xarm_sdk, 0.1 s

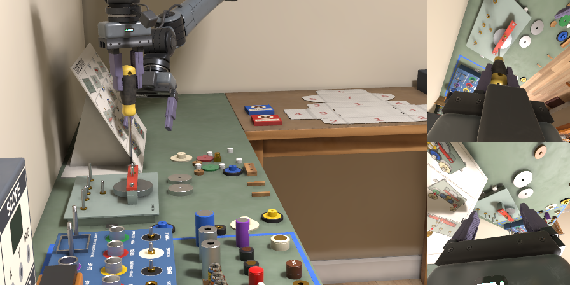R 303 202 127, 16 52 -84, -95 30 1, 90. L 336 405 264, -1 1 -100, -91 -41 0, 31. Base. Camera 267 1793 526, -7 -96 -27, -100 8 -2
right.set_servo_cartesian([303.1, 202.1, 127.3, 179.5, 33.1, -107.6])
right.set_gripper_position(816)
left.set_servo_cartesian([336.0, 405.3, 263.7, -180.0, 0.9, -66.1])
left.set_gripper_position(282)
base.move(0.0, 0.0, 0.0)

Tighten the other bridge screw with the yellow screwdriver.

right.set_servo_cartesian([302.6, 202.0, 127.1, 179.5, 33.1, -107.6])
left.set_servo_cartesian([335.5, 417.1, 263.8, -180.0, 0.9, -38.7])
left.set_gripper_position(3)
